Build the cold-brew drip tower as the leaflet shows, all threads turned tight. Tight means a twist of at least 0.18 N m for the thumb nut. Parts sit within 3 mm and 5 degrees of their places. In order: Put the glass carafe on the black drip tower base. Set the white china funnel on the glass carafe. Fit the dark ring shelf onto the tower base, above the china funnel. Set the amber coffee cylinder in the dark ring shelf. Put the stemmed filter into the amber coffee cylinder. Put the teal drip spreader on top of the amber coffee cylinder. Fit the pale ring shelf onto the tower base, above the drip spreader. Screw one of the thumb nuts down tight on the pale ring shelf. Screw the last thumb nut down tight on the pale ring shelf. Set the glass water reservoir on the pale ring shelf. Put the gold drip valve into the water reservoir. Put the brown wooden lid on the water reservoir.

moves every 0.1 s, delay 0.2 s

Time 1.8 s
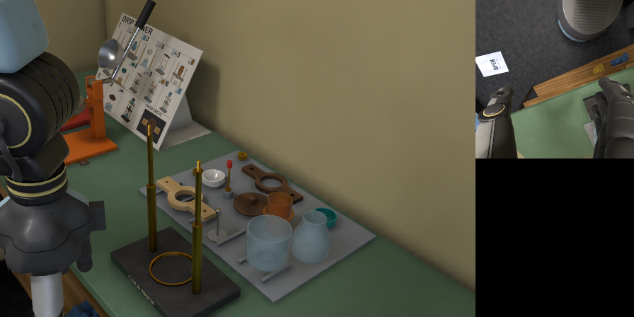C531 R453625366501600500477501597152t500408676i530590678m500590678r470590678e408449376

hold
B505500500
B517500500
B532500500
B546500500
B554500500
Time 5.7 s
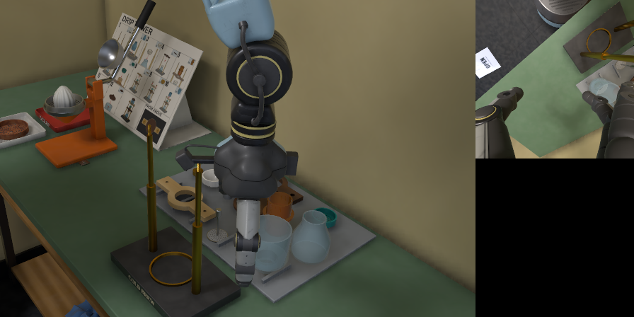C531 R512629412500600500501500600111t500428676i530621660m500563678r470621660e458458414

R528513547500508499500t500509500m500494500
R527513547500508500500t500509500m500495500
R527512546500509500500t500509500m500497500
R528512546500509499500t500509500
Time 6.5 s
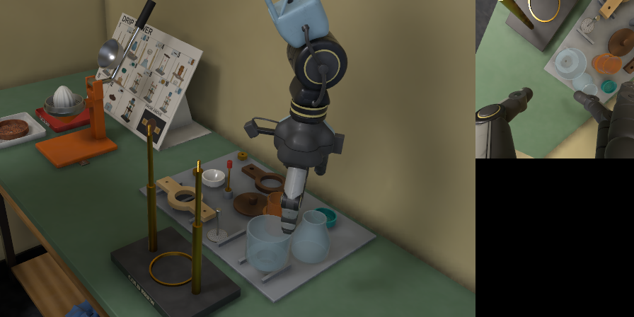C531 R536640451500600500527501596077t500447676i530621660m500547678r470621660e469477444

R523512541501507499500t500503500i500503497r500503497
R516514528501505499500
R510515515500503500500
R504513505500501500500i500503497m500501500r500503497
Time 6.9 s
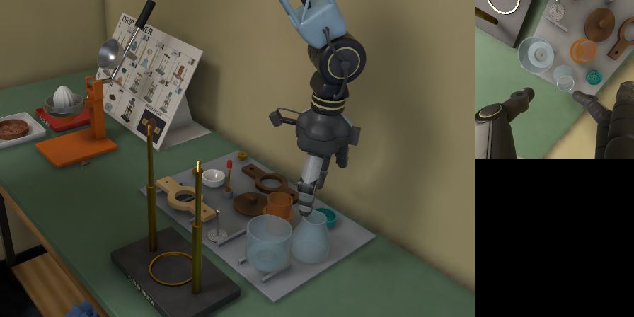C531 R547645469500600500538500592072t500449676i530620661m500545678r470620661e471489457

R501508502i500503497r500503497
R499505499501500499500i500503497r500503497
R500502499i500503497r500503497
R500501499
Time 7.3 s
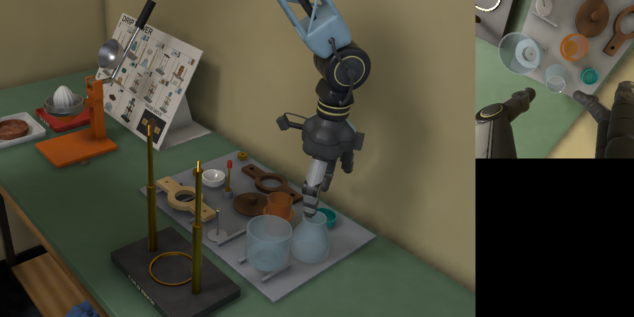C531 R550650474499600499541501591072t500451676i530618663m500546678r470618663e473496459

hold
hold
Ri500506495r500506495
hold
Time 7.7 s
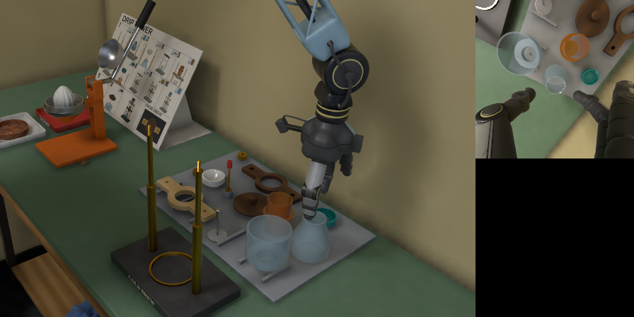C531 R550651473500600500541500591072t500451676i530616665m500546678r470616665e473496459

hold
R500506501t500503500i500508493m500497500r500508493
R501513502t500505500m500495500
R501520502t500505500e503517506
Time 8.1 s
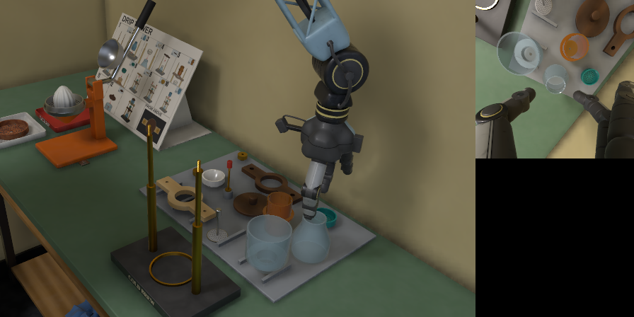C531 R550651473500600500541500591072t500451676i530618663m500546678r470618663e473496459

R501523501i500503497m500496500r500503497
R499521500t500509498i500499501m500486498r500499501
R500516500t500501500i500502498m500499500r500502498
R500512500i500504496r500504496
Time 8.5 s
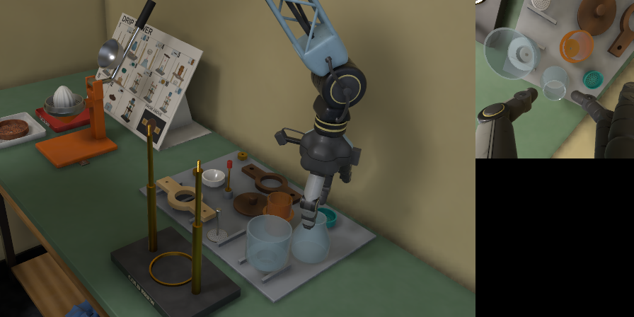C531 R550660474500600500541500591062t500456676i530622659m500541678r470622659e474503460

R500510500i500504497r500504497
R500506500t500499500i500504496r500504496
Ri500503497r500503497
Ri500501499r500501499
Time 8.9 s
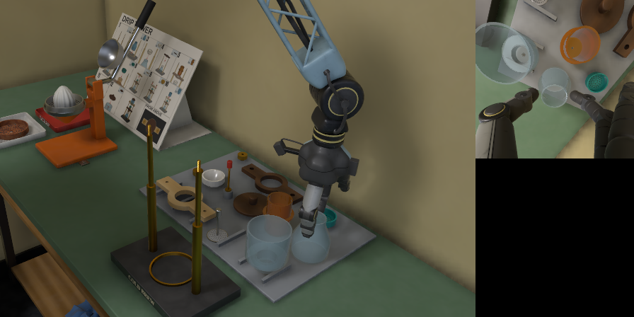C531 R550665474500600500541500591059t500457676i530623658m500540678r470623658e475507460

hold
Rt500502500m500499500
Rt500505500m500495500
hold
Rt500505500
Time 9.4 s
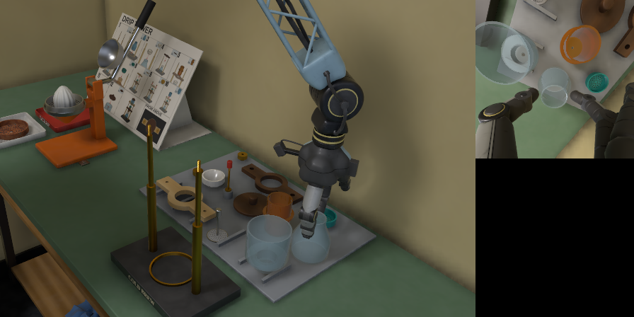C531 R550665474500600500541500591059t500458676i530625657m500540678r470625657e476508460

Rt500505500m500496500
Rt500505500m500496500
Rm500496500
Ri500499501m500496499r500499501
Rt500506498i500494505m500490497r500494505
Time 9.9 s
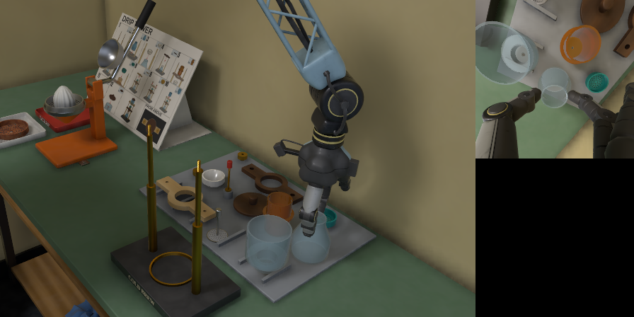C531 R550665474500600500541500591047t500464676i530625657m500534678r470625657e476508460

Rt500510497i500493506m500484496r500493506
R499499500i500493506m500485496r500493506
R500491499t500511497i500492506m500484496r500492506
R500480500i500492506r500492506
R500466500i500492506r500492506
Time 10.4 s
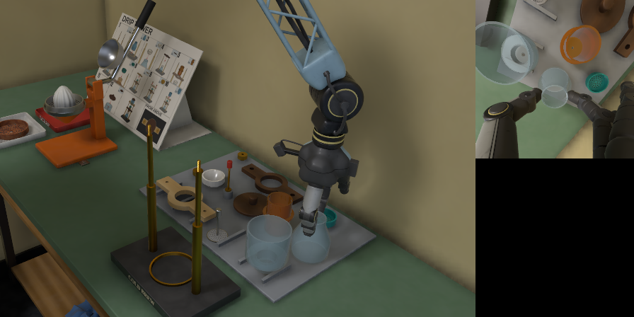C531 R550665474500600500541500591044t500465675i530619662m500533677r470619662e476508460

R499455500t500510498i500492505r500492505
R499447499i500492505r500492505
R495447498500501500500
R484455494500505501500i500493504r500493504
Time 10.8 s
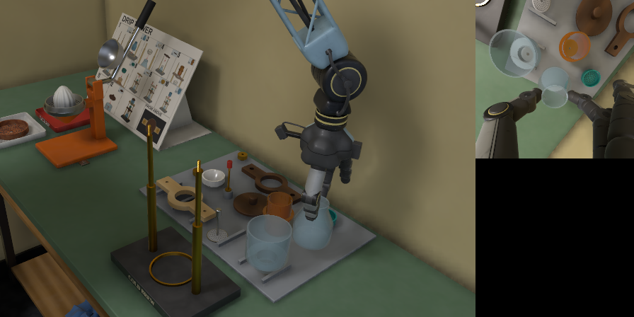C531 R550652474500600500541500591044t500465675i530610669m500533677r470610669e473497460

R473465491499511501500
R461476487499515501500
R454484485500517501500i500496502r500497501e478463505
R450488482500519501500e478466504
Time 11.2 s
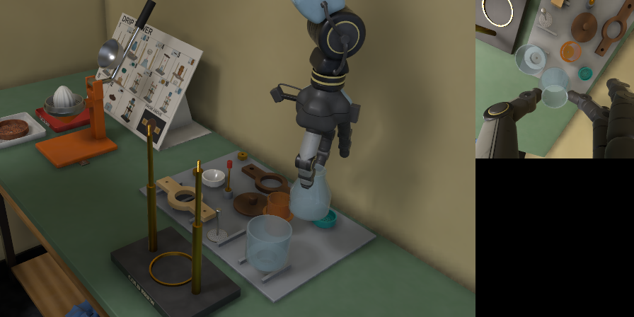C531 R544633472501600500548499588044t500465676i530602673m500533677r470601674e466479459

R450489482499519501500r500497501
R449489483499518501500i500498501r500496501
R450488483499518501500
R450488482500519501500
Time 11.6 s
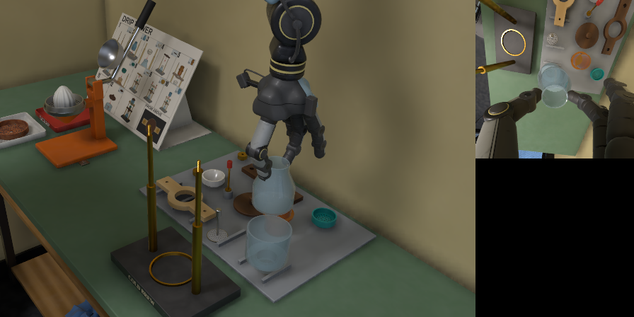C531 R524628466501600500569499572044t500465676i530598675m500533677r470598675e457464460

R450489483500519501500
R450489482500518501500
R451489483499518501500
R453489483499517501500
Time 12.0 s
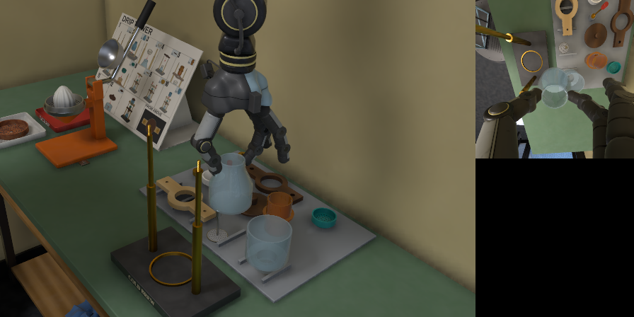C531 R503623459501600500586499551044t500465676i530597676m500533677r470594676e448452458

R458491486500516501500
R471499490500511501500
R485507494500506501500
R495511498
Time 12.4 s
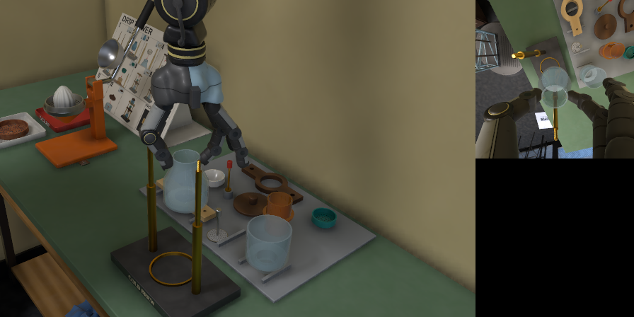C531 R483619453501600500596499528044t500465676i530597676m500533677r470594676e439443456

R499508500
R499504500
R499502500
hold
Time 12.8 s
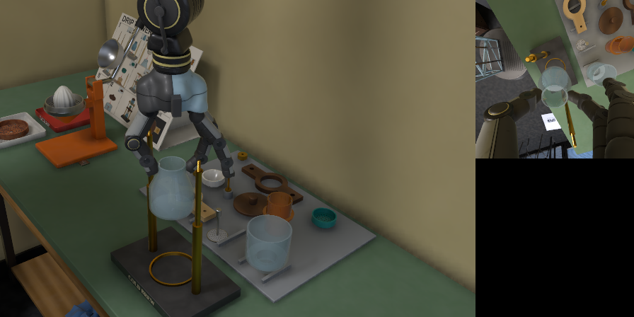C531 R479622451500600500597500522044t500465676i530597676m500533677r470594676e441444455

hold
hold
R500506500
R501515501
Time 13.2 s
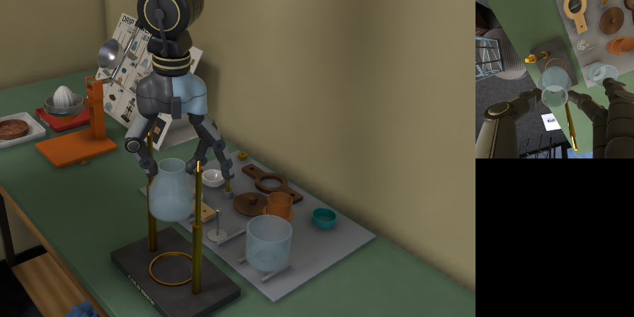C531 R479623451500600500597500523044t500465676i530597676m500533677r470594676e442444454

R502525502
R503532502
R501537502
R500538501
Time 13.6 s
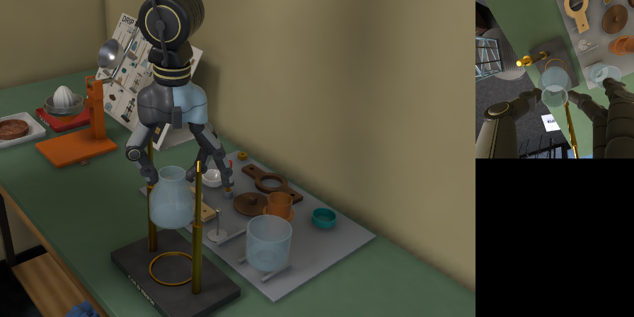C531 R479629451500600500597500523044t500465676i530597676m500533677r470594676e446449454

R500538501
R500537500
R500531499
R500524500
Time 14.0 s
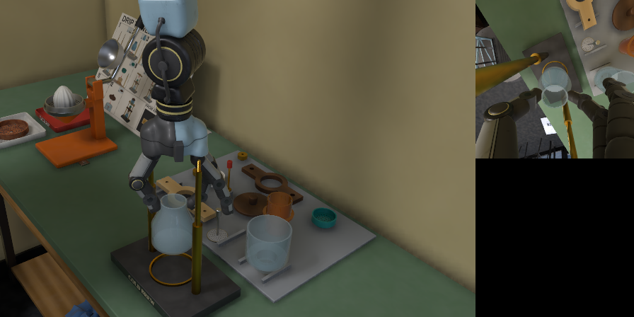C531 R480645452500600500597500523044t500465676i530597676m500533677r470594676e458462453

R500515500
R499509500
R500504500
R500502500
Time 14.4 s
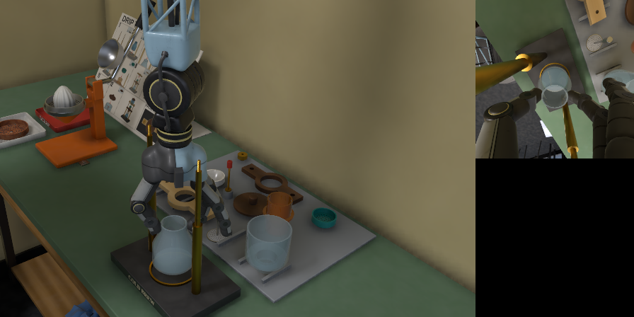C531 R480656452500600500597500523044t500465676i530597676m500533677r470594676e465472451

R500501500
hold
hold
hold
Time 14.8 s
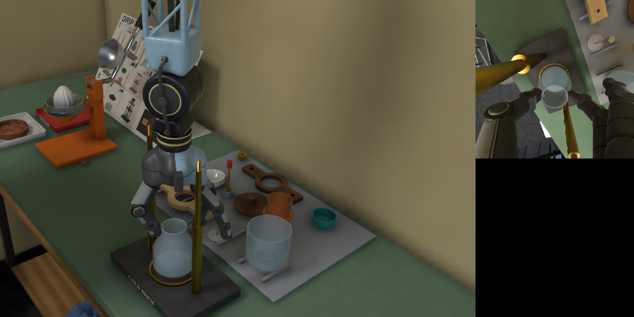C531 R480658452500600500597500523044t500465676i530597676m500533677r470594676e466474450

R500500500
R499503499500500499500
R499505499
R499505499
R500505500
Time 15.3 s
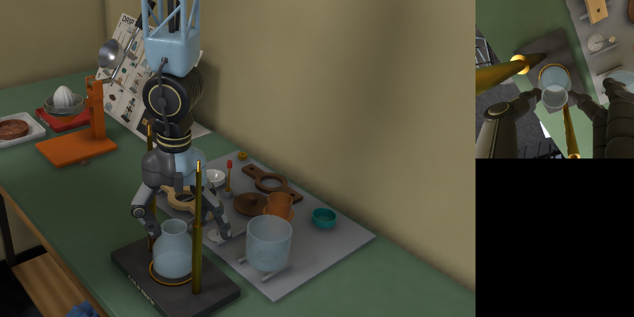C531 R480658452501600500597499523044t500465676i530597676m500533677r470594676e466474450

R500505500
R500504500
hold
R500499500
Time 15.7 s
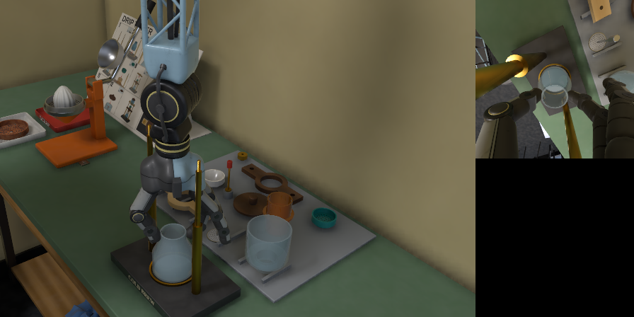C531 R480661452501600500597499523044t500465676i530597676m500533677r470594676e467476449

hold
hold
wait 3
R500500500500502500500t500507499m500490498
R500500500500503500500t500502500m500498500
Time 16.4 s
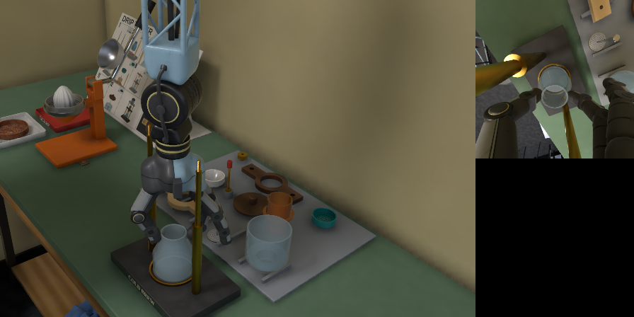C531 R480661452501600500597499523044t500465676i530597676m500533677r470594676e467476449

Rt500499500m500501500
R500499500
R500491500500499500500t500499500
R500480500500497500500t500499500m500501500
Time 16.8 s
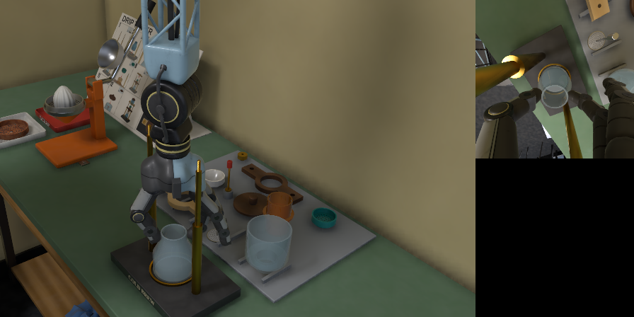C531 R480661452501600500598499520047t500464676i530597676m500534678r470594676e467476449

R500464500t500496500i500502499m500503500r500502499
R499452500t500492500i500512493m500508500r500513494
R500445500t500489500i500517490m500511500r500520489
R500443500t500488500i500516490m500512500
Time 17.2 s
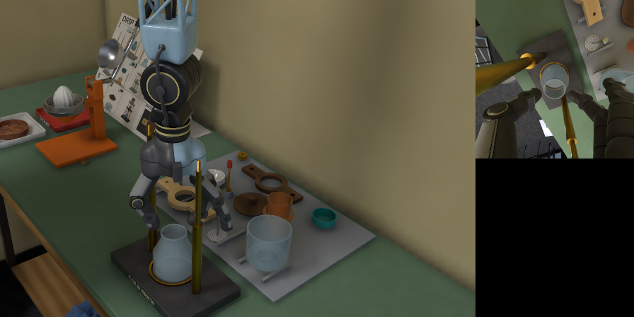C531 R480650452501600500597499523051t500462676i530598675m500536678r470595675e463469450

R500442500t500490500i500515489m500510500r500516489
R500442500t500493500i500512490r500512491
R501442503r500510493
R501444508500499501500i500506495
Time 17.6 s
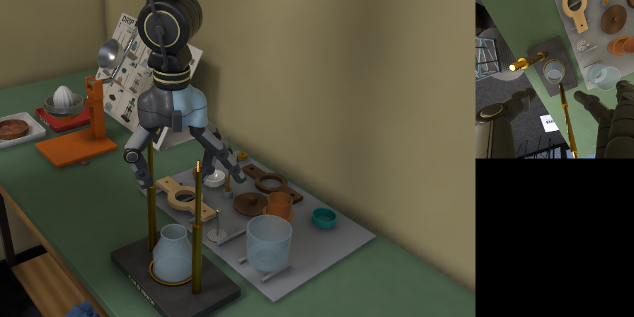C531 R480626452501600501597498523075t500450676i530617663m500549678r470617663e447449453

R504453522499493501500r500502498
R506465536499486501500
R509485549499479501500r500502498e485499524
R510502554500475500500r500505496e500510526
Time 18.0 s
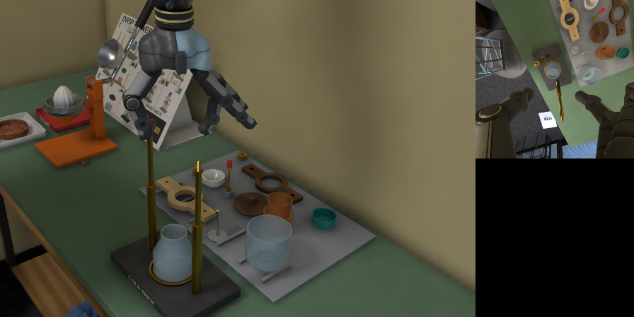C531 R481605458501600501596499529079t500448676i530625657m500550678r470622659e428434456

R510514555500475500500e509517526
R510518555500477500500r500503497
R509519554500478500500
R509519555501478500500
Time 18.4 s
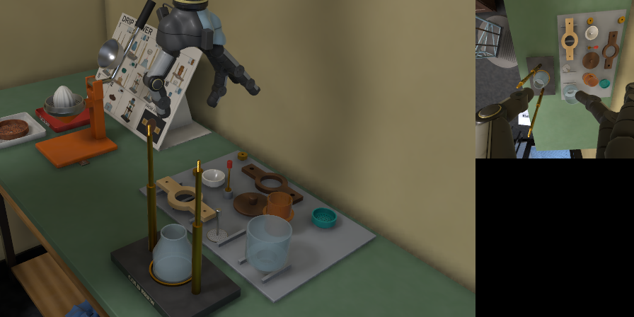C531 R485606480500600500580500559079t500448676i530625657m500550678r470625657e426436466

R509519554501478500500
R509519553501478500500
R509519554501478499500
R509520553501477499500
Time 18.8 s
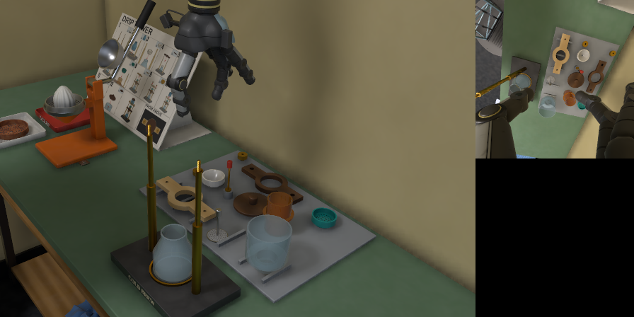C531 R489614503500600500557500582079t500448676i530625657m500550678r470625656e431446477

R508525551501476500500
R508531547501477500500e514536524
R507540538501482499500
R505547531501489499500
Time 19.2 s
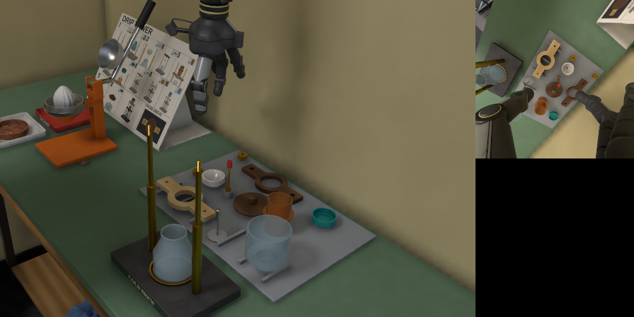C531 R493623525499600500527500596079t500448676i530625657m500550678r470625656e437458486

R503552519501495499500
R503555510
R501556503
R500553500
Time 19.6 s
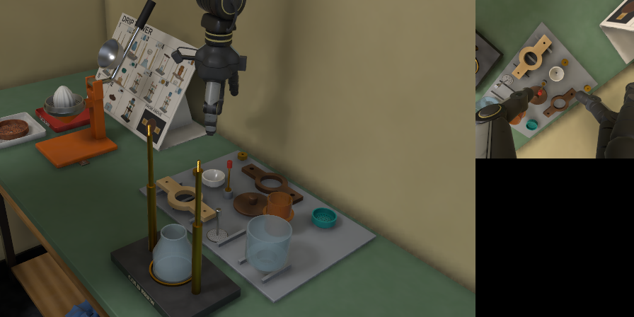C531 R495643536500600500512500599079t500448676i530625657m500550678r470625656e443476496

R500543498
R500530498
R499518499
R499511499500500500500
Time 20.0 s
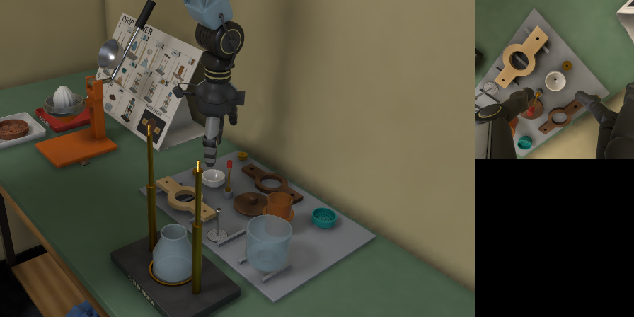C531 R496663537500600500512500599079t500448676i530625657m500550678r470625656e449493501

R500506500
hold
R500501499
hold
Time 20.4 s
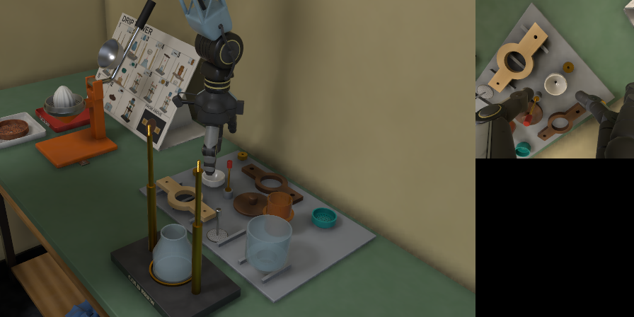C531 R496668537500600500512500599079t500448676i530625657m500550678r470625656e450498501

hold
hold
R500506500t500502500m500498500
R501513501t500505500m500495500
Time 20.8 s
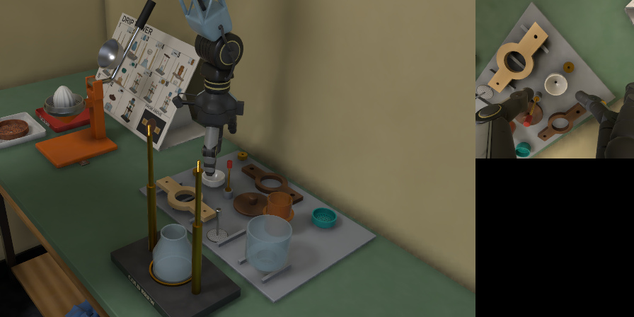C531 R496668537500600500512500599079t500448676i530625657m500550678r470625656e450498501

R501520501
R501523501t500503500i500499501m500495500r500499501
R500521500t500501500i500499500m500499500
R500516500t500502500i500499501m500497500
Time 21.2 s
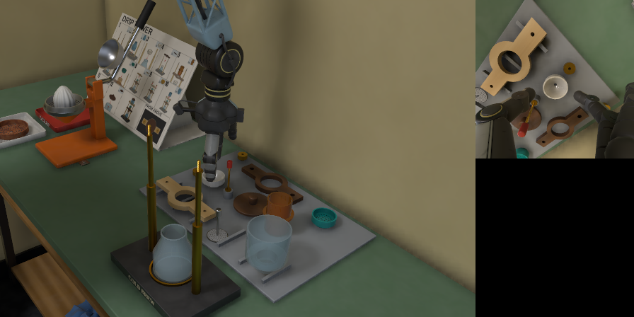C531 R496674537500600500512500599072t500451676i530625657m500546678r470625656e451503502

R500512500t500501500i500501499m500500501
R500510500
R500506500
hold
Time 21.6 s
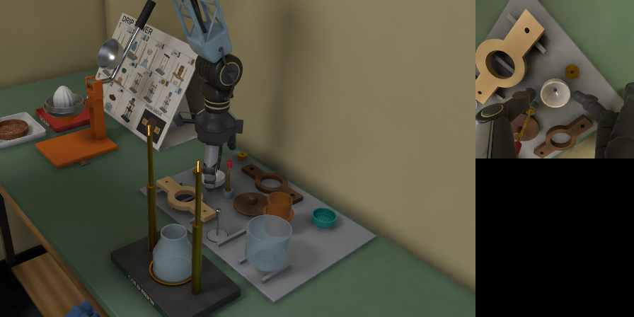C531 R496681537500600500512500599069t500452676i530625657m500545678r470624657e452510503

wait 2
Rt500504500m500496500
Rt500507500m500493500
Rt500506500m500494500
Rt500505500m500494500
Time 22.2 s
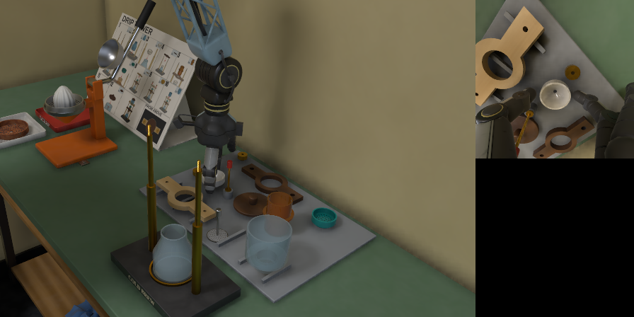C531 R496682537500600500512500599069t500453676i530625656m500545679r470624657e453511503

Rt500505500m500495500
Rt500502500i500499501m500496499
Rt500505499i500496504m500492498r500497503
Rt500508498i500493506m500487496r500493506
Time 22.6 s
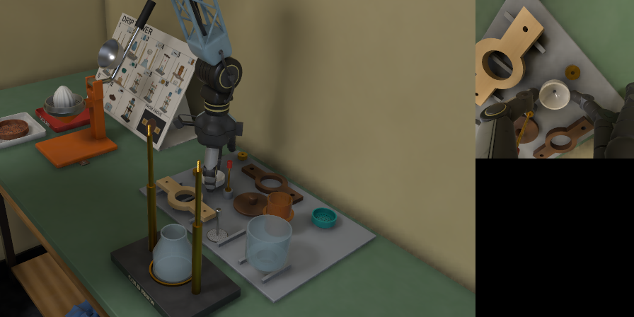C531 R496682537500600500512500599056t500459676i530625656m500538679r470624657e453511503

R500495499t500509498i500493506m500486497r500493506
R500486500t500510498i500492506m500486497r500492506
R500473500i500492506r500492506
R499460499i500492506r500492506
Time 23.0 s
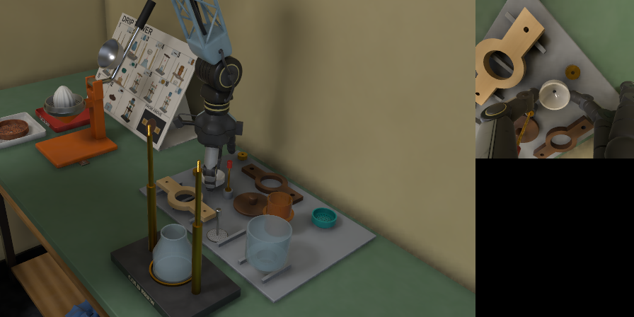C531 R496681537500600500512500599053t500460676i530619662m500536678r470618663e453510503

R499451495i500492505r500492505e490456494
R499447490i500492505r500492505
R498449484500503500500i500492505r500493504
R496454478500509500500i500492505r500492504
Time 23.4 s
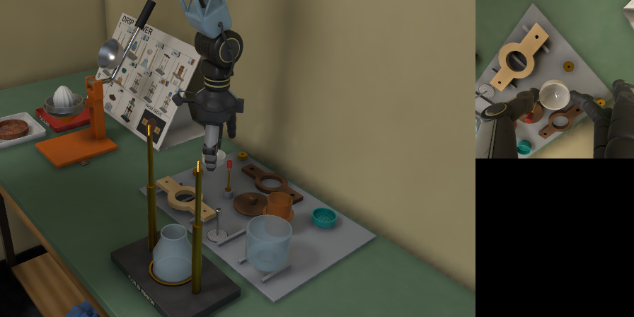C531 R496664536500600500512500599053t500460676i530609669m500536678r470608669e450497501

R495459471499514501500i500493504
R494462466499517501500r500494503
R494465461499519501500r500494503
R493468457499519501500i500498501
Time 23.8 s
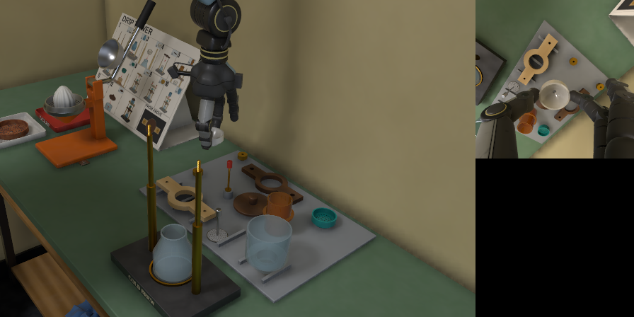C531 R494645526501600500526499597053t500460676i530600674m500536678r470600674e446477495

R492470455499519501500
R492470454500519500500
R492470454500518500500
R492470453499518501500
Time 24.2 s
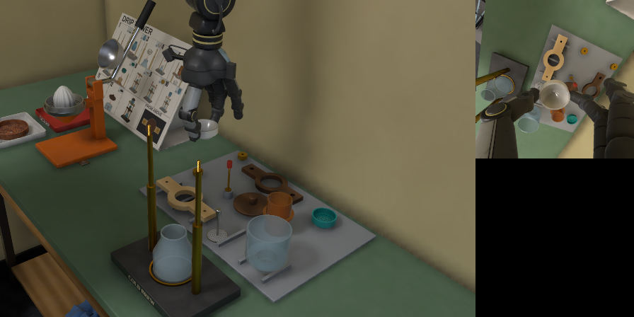C531 R490631508500600500552500586053t500460676i530598675m500536678r470595676e441462485

R493470453499519501500
R492470455499519501500e483472479
R492470454499519501500e481473480
R492470455499518501500
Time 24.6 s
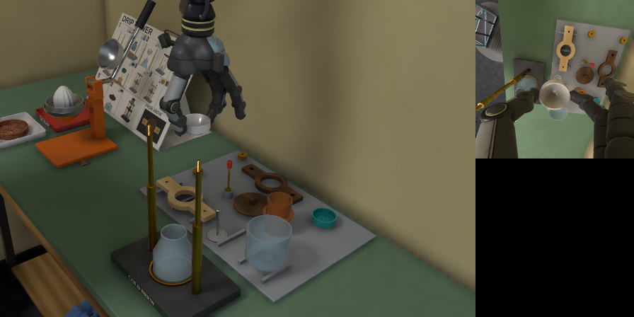C531 R487619489501600501573499568053t500460676i530598675m500536678r470595676e436448474

R493472455499518500500
R493475457499519500500
R493482460500519501500
R494491466500518501500
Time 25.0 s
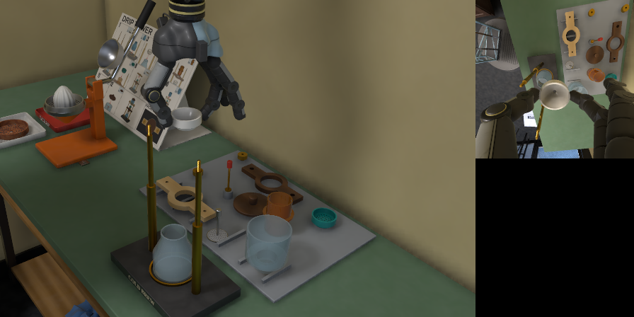C531 R483607470501600500589499546053t500460676i530598675m500536678r470595676e428437464

R496507470499515501500
R496526474499509500500
R497543482
R498551490
